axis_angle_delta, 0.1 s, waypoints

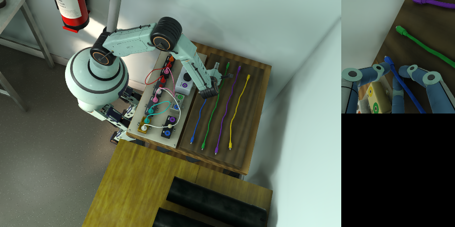R 478 174 849, 2 83 -56, -1 -56 -83, 12, tips 0 -23 146, 9 5 146, -8 5 147. Base. Camera 436 -778 2196, -7 43 -90, 95 31 8

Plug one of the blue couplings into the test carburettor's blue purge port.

position: 0.0 0.0 -0.1; rotation: -0.11 -0.99 -0.02 0.1; gripper: 1.0; thumb: 0.0 0.3 0.0; index: -0.1 0.0 0.0; middle: 0.0 0.0 0.0
base: 0.0 0.0 0.0
